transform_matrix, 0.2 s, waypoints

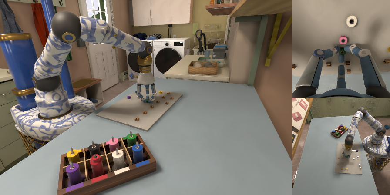R 414 304 25, 0 0 -100, 49 87 0, 15, tips 0 -12 147, 15 9 147, -15 9 147. Base. Camera 876 -316 365, -55 74 -39, 81 58 -5
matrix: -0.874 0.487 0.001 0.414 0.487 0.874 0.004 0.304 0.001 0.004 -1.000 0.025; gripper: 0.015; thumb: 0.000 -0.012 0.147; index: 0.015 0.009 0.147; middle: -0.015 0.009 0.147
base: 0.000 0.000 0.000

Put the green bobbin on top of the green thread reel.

matrix: -0.877 0.480 -0.003 0.420 0.480 0.877 -0.006 0.296 0.000 -0.007 -1.000 0.055; gripper: 0.001; thumb: 0.000 0.000 0.139; index: -0.002 -0.001 0.137; middle: 0.002 -0.001 0.137
